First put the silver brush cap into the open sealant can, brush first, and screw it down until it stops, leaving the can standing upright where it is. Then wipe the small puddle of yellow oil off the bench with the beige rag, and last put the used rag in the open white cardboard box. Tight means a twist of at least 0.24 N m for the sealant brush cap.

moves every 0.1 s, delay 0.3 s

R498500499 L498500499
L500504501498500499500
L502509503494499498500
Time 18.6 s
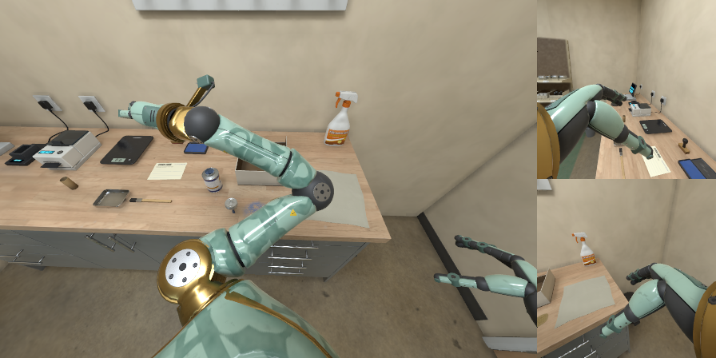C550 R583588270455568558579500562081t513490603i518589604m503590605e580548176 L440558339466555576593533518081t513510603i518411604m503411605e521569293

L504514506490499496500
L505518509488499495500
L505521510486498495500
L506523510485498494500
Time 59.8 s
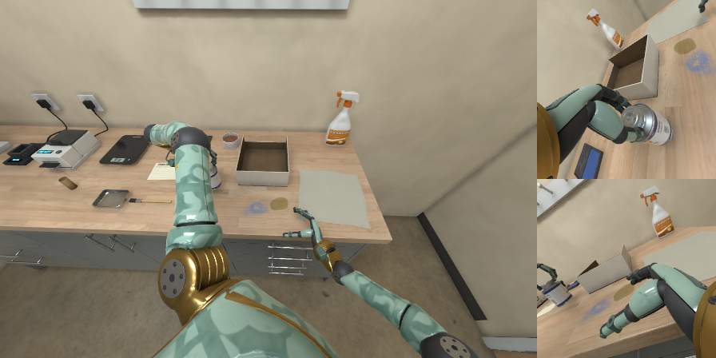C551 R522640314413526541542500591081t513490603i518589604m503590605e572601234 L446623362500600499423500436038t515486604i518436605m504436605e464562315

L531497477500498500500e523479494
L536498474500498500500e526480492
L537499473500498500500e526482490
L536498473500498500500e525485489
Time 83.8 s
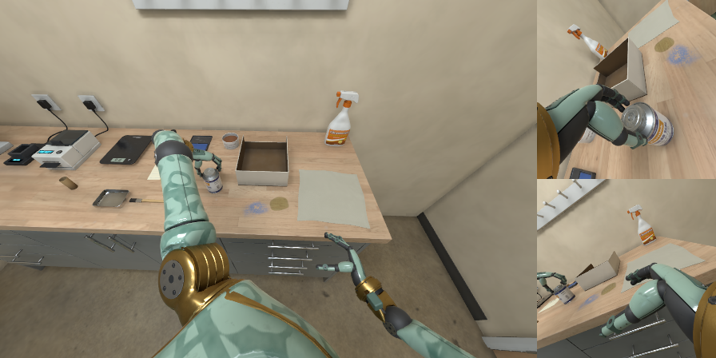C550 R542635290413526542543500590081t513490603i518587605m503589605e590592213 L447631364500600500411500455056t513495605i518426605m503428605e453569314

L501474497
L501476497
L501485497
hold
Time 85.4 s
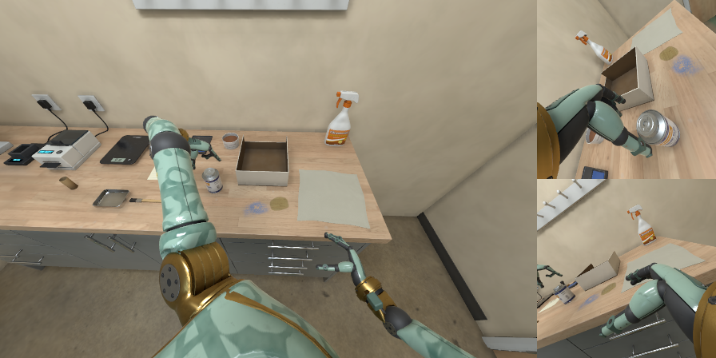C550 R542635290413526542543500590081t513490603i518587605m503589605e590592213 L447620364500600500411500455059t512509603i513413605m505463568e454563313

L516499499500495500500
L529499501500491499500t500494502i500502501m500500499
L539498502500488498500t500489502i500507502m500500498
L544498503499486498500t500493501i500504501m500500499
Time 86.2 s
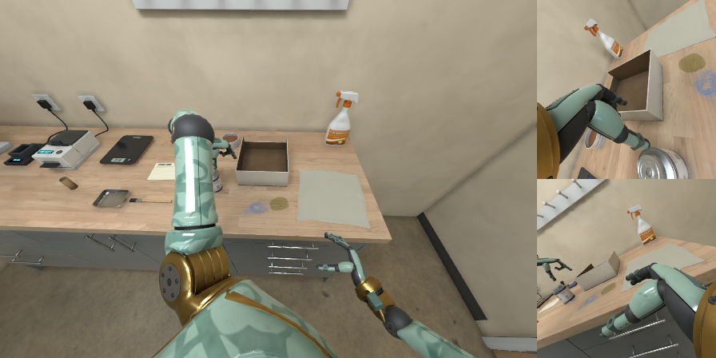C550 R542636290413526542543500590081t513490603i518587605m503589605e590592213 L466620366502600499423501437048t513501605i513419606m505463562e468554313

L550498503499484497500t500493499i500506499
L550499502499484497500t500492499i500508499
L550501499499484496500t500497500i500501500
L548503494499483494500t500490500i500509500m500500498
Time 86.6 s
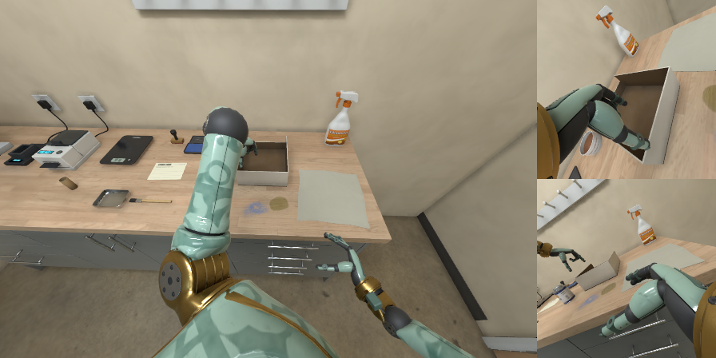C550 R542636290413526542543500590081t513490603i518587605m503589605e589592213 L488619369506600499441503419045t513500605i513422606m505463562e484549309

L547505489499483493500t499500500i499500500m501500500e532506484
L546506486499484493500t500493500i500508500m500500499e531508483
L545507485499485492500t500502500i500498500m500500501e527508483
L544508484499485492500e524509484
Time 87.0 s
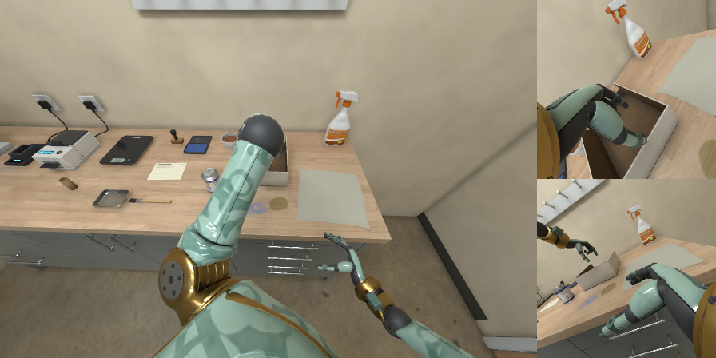C550 R542636290413526542543500590081t513490603i518587605m503589605e589592213 L510620368513599499464504407033t513492605i513430606m505463562e499548303

L544508483498485492500e522510484
L543508484498485492500
L539509485499486493500
L536510487499487493500
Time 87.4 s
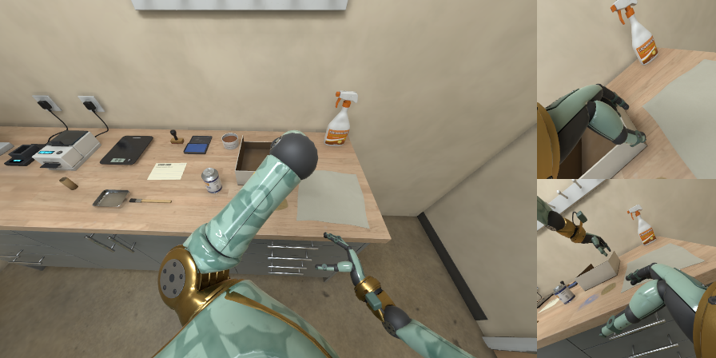C550 R542636290413526542543500590081t513490603i518587605m503589605e589592214 L530624362524597501488504401033t513492605i513430606m505463562e511551295

L535519488499489494500
L535529488499491495500e523546487
L530535491499494496500e512544498
L522536496e505543505
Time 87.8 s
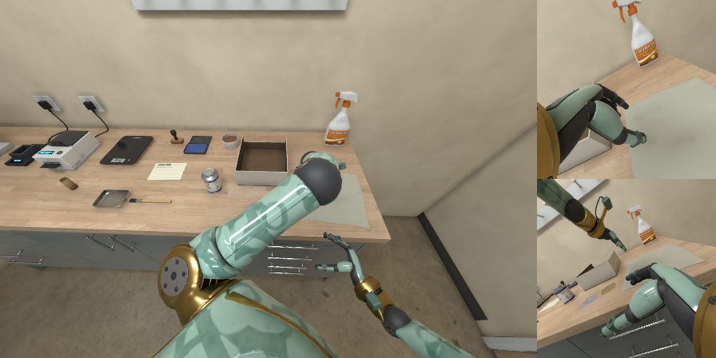C550 R542636290413526542543500590081t513490603i518587605m503589605e589592214 L548628357532594505509503400034t513493605i513429606m505463562e519557288

L515533498e501540507
L510527498500499499500
L506519498
L504513497
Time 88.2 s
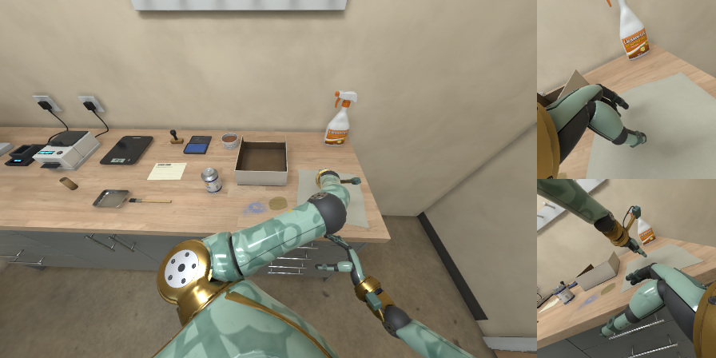C550 R541636290413526542543500590081t513490603i518587605m503589605e588592214 L561644355535593506515501401034t513493605i513429606m505463562e526575285

L501506498
hold
hold
Lt500496500i500503500
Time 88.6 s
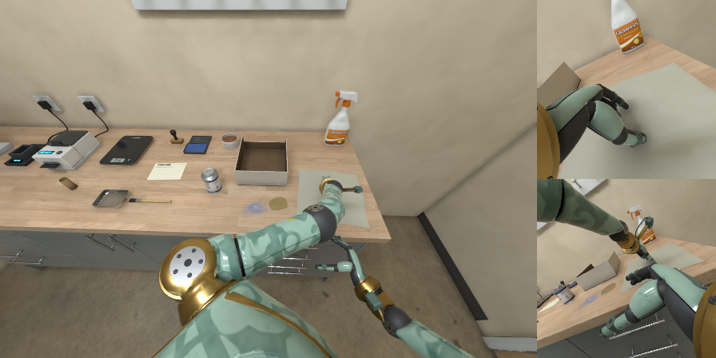C550 R541635290413526542543500590081t513490603i518587605m503589605e589592214 L566652354535593506516501401034t513493605i513429606m505463562e525586285

Lt500489499i500510499m500500498
L496498499t500500499i500500499m501500500
L494498499t500503500m500500501
L494498499i500494500m500500501
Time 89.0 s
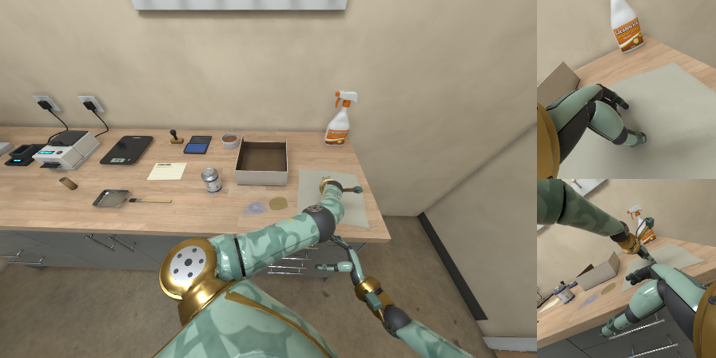C550 R541635290413526542543500590081t513490603i518587605m503589605e589592214 L566652354536593507516501401032t513491605i513430606m505463562e525587286

hold
hold
hold
hold
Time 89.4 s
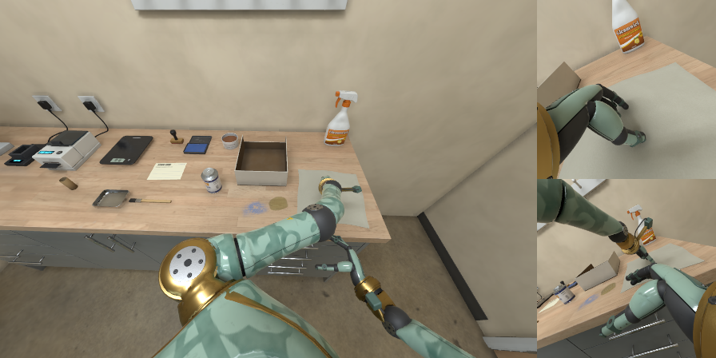C550 R541635290413526542543500590081t513490603i518587605m503589605e589592214 L565652355536593507516501401033t513492605i513430605m505463563e525586286

L497500498
L497502498
L497504498
L496506498
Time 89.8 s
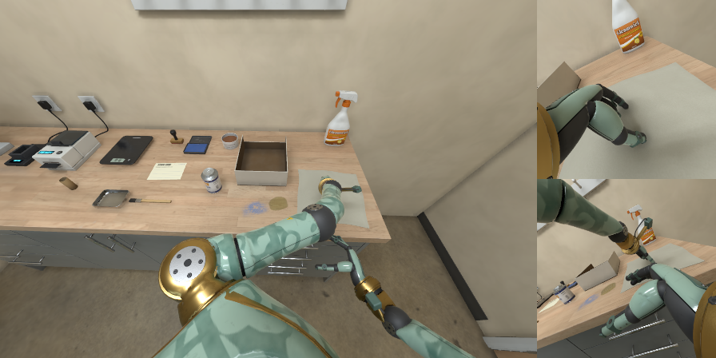C550 R541635290413526542543500590081t513490603i518587605m503589605e589592214 L565652355536593507516501401034t513493605i513429605m505463563e525586286

L497506499t499495500i500505500
hold
Li500505500
Li500505500
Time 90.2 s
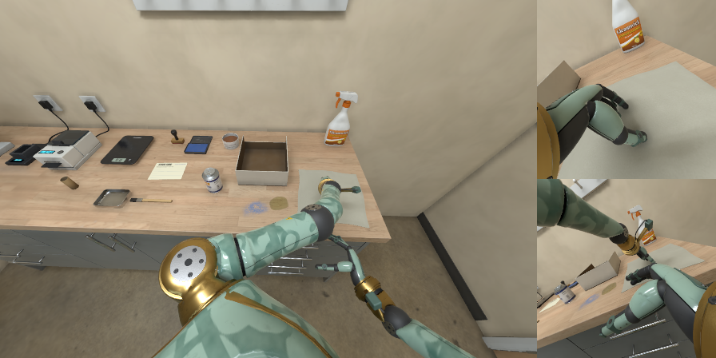C550 R542635291413526542543500590081t513490603i518587605m503589605e590592215 L565653355536593506516501401033t515492605i513429605m505463563e526588288

L498506500i500505500
Li500505500
Lt499500500i500505500
Li500505500
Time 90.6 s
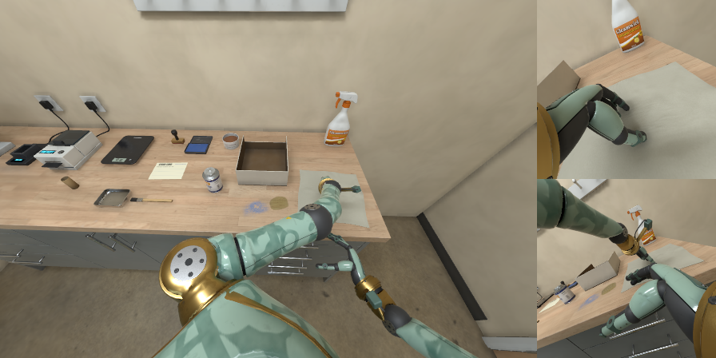C550 R542635291413526542543500590081t513490603i518587605m503589605e589592216 L566653356536593506516500401030t514492605i513434605m505463563e525588289

Li500505500
Li500505500
Lt499499500i500505500
L498505498i500506500
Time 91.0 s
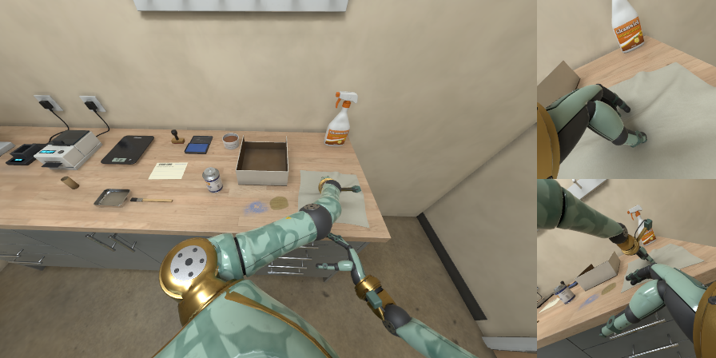C550 R542635291413526542543500590081t513490603i518587605m503589605e590592216 L566653356536593506516501401030t514493605i513438605m505463563e525589289

hold
Li500507500
L498505497t499499500i500508499
Li500508499
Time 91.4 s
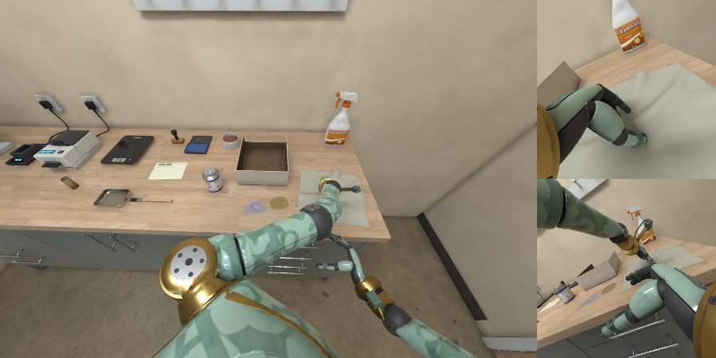C550 R542635291413526542543500590081t513490603i518587605m503589605e589592215 L566652356536593507516501401030t514494605i513440606m505463563e525589288

Li500509499
Li500507500
Li500506500
Li501507500
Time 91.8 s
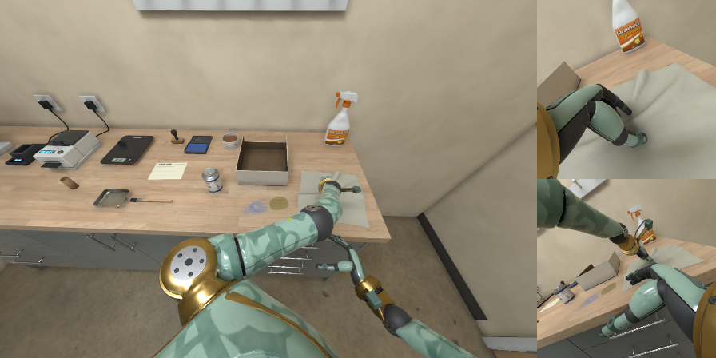C550 R542635291413526542543500590081t513490603i518587605m503589605e589592215 L565652356536593507516501401026t514493604i513446606m505463563e526588288

Li501508499
Li501509499
Li501509498
Li501506498
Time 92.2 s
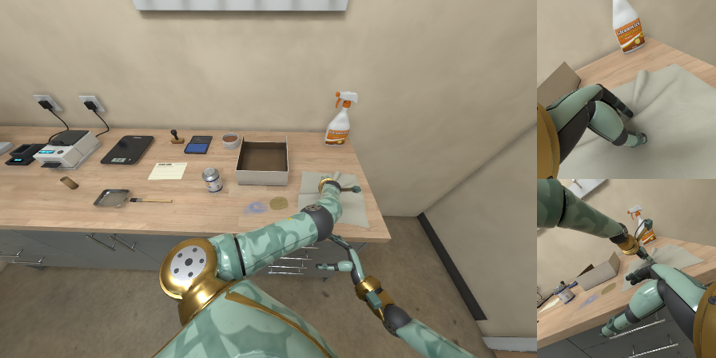C550 R542635291413526542543500590081t513490603i518587605m503589605e589592215 L565652356536593508516502401025t514493605i513449607m505463563e526588288

Li501505498
hold
Li500500501
hold
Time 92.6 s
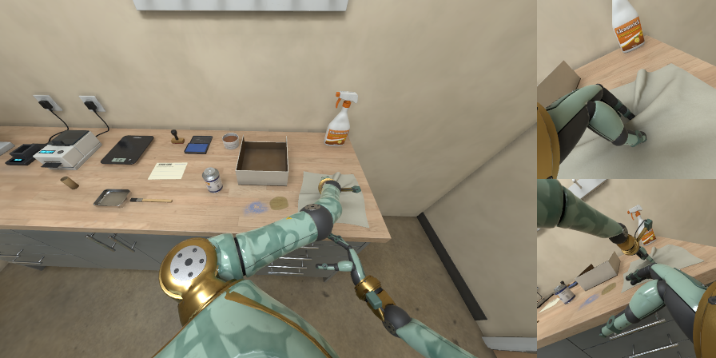C550 R542635291413526542543500590081t513490603i518587605m503589605e590592215 L565653356536593506516501401018t514492604i515459604m505463563e526588288

hold
Li500501500
hold
Lt499495500i500499500
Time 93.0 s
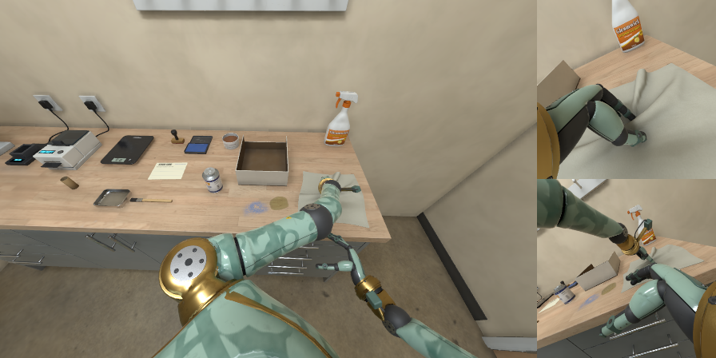C550 R542635291413526542543500590081t513490603i518587605m503589605e590592215 L566653356536593506516500401018t514492604i515460605m505463563e525588288

Lt500479498i502512495m500500499
Lt501464491i505526484m500500497
Lt504453482i508532473
Lt503461482m500500497
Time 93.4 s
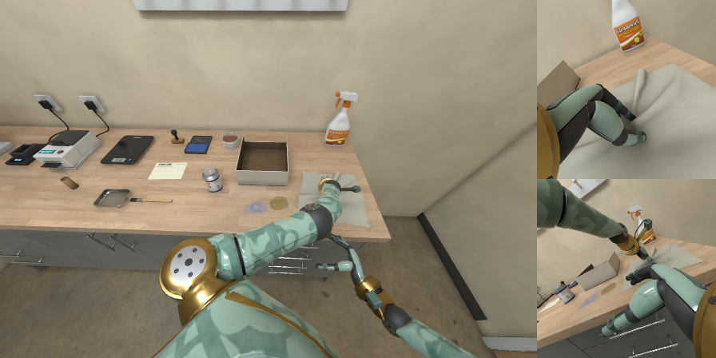C550 R542635291413526542543500590081t513490603i518587605m503589605e590592215 L566653356536593506516500401017t514491604i515461604m505463563e525588288

Lm500500497
L497504500t503461481i507526476
Lt503461481m500500497
L496504500t503461481
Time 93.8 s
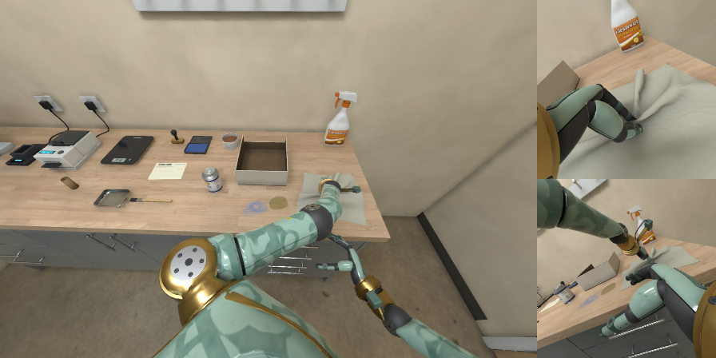C550 R542635291413526542543500590081t513490603i518587605m503589605e589592216 L565653356536593506516500401001t515479604i516469601m505463559e525588289

Lt503460481m500500497
Lt503460480
L495501500m500500498
L490490500501501500500m500499498
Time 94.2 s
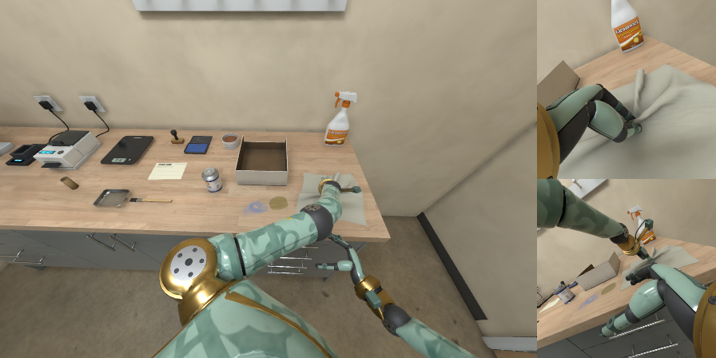C550 R542635291413526542543500590081t513490603i518587605m503589605e589592216 L565653356536593506516501401000t515479604i516469601m505463556e525588288

L485476499501502500500
L481463496501503501500t504464483i506524480
L478455493501503501500t505461481i507526477
L477452492500503501500t505461480i507527476
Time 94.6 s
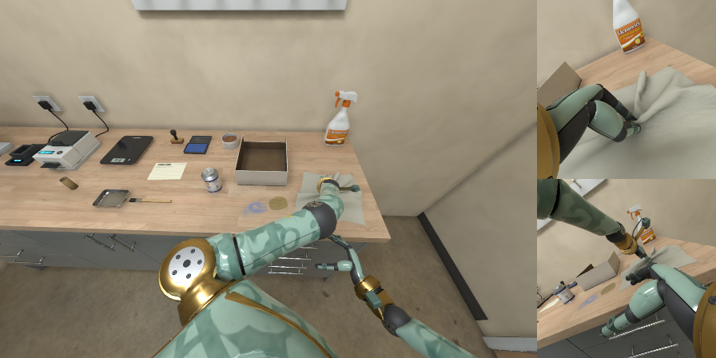C550 R541636291413526541543500590081t513490603i518587605m503589605e588592214 L563650355536593506515501401000t513477604i516468601m505463553e525585286

L476452494500504501500
L474453496500504501500
L471455496500503501500
L465460494500504501500
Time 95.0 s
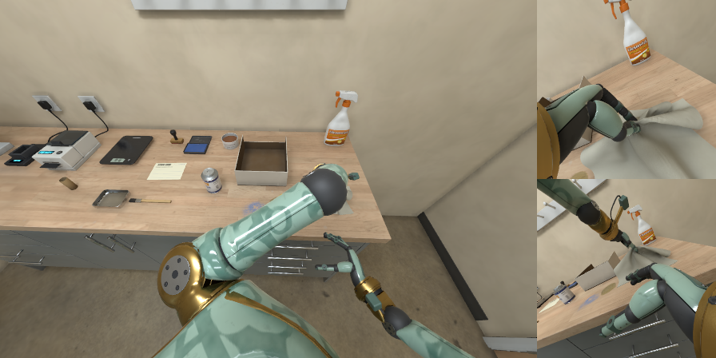C550 R541635290413526542543500590081t513490603i518587605m503589605e589592214 L555630352535593505510502401000t513477604i516468601m505462553e522561286

L459465492499504501500
L454472491499504501500
L450480490500505501500
L448490489500505501500
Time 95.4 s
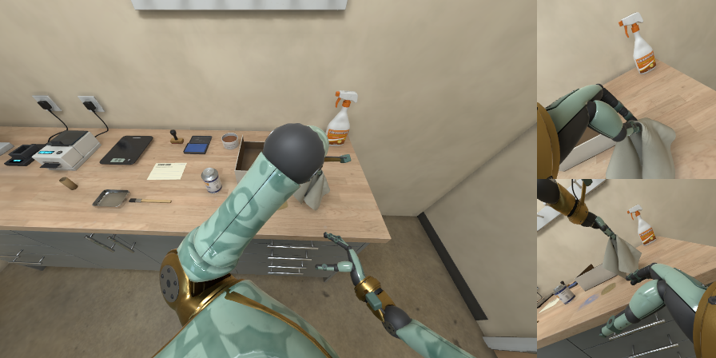C550 R541635290413526541543500590081t513490603i518587605m503589605e589592214 L542612350534594503503503400000t513477604i516468601m505462553e509541285

L450503490499504502500
L460523492499504502500
L472540495500504502500
L486549497
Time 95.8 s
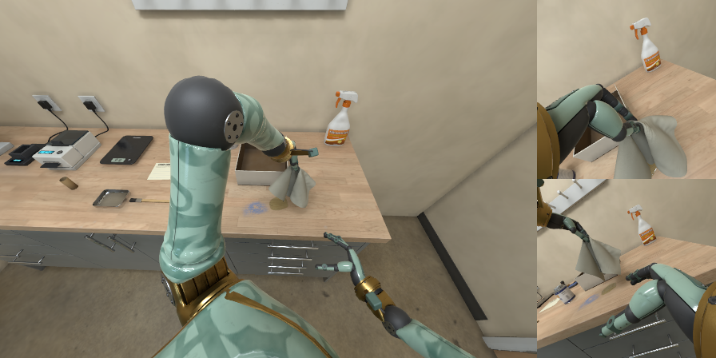C550 R542635290413526541543500590081t513490603i518587605m503589605e589592214 L521604345534594501495503400000t513477604i516468601m505462553e486529285

L496552498500501501500
L499552498500502501500
L499549498
L499543498500501500500
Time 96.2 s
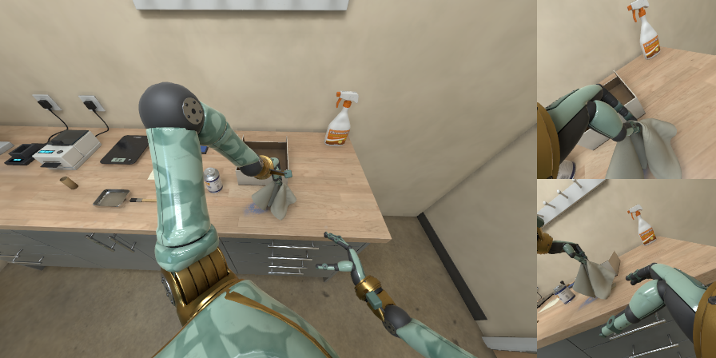C550 R542635291413526542543500590081t513490603i518587605m503589605e590592214 L512622344532595499490502401000t512477604i516468601m505462553e472535298

L498536497500501500500
L498528498500501500500
L499519498t505465484i506525480
L500509498t503471489i504519486m500499499
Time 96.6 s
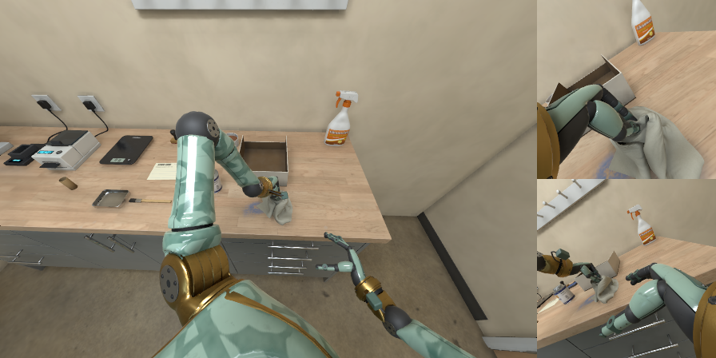C550 R542635290413526542543500590081t513490603i518587605m503589605e589592213 L512643343532595498488502401000t512477604i516468601m505462553e470552312

L500502499t502479493i503513492m500499498
Lt502481494i502512493m500500499
hold
hold
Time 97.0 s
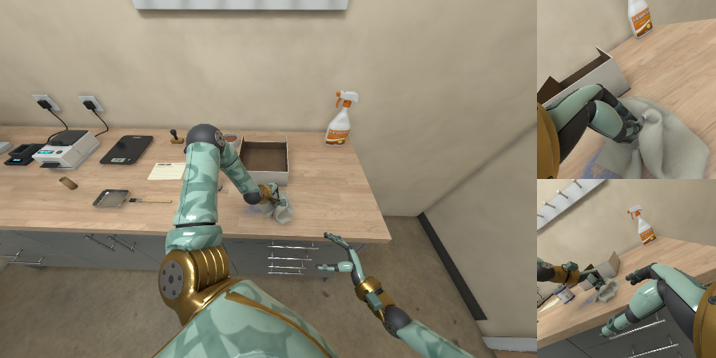C550 R542635290413526542543500590081t513490603i518587605m503589605e590592213 L512650343532595498487502401000t512476604i516467602m505462552e471560316

Lt503480494m500500501
L501500498
L502500498
L502500498
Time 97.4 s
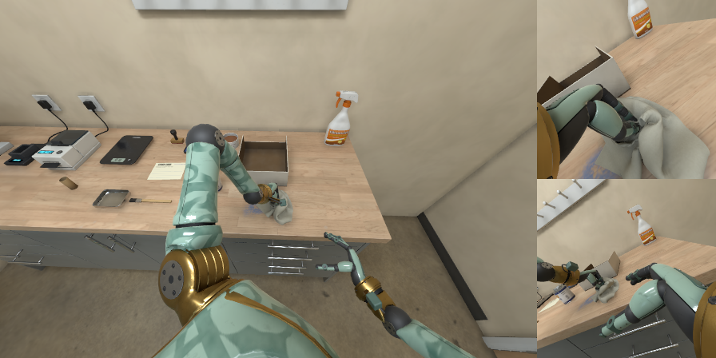C550 R542635290413526542543500590081t513490603i518587605m503589605e589592214 L512650343532595498487502401000t512477604i516467602m505462552e471561316

hold
hold
hold
L497500500
